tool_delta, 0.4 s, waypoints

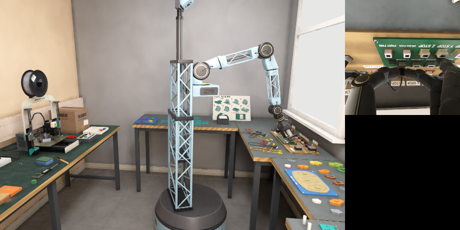R 955 589 1812, 54 84 -3, 14 -5 99, 9, tips 0 -18 159, 30 95 176, 0 14 161, -30 94 176. Base. Camera 635, 0 21 98, 100 0 0

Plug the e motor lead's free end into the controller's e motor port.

R502500502501500499491t500520486i500500500m500470478r500500500 B500500500
